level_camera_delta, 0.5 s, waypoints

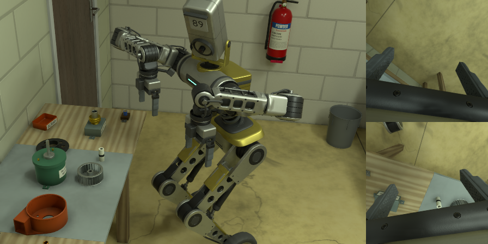R -93 836 1558, 0 100 0, 46 0 -89, 110. L 88 844 1260, 0 100 0, 50 0 -87, 110. Base. Camera 1028, 2 50 87, 100 -5 0

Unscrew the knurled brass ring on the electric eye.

R411510548500583500481 L500500500 B500500500
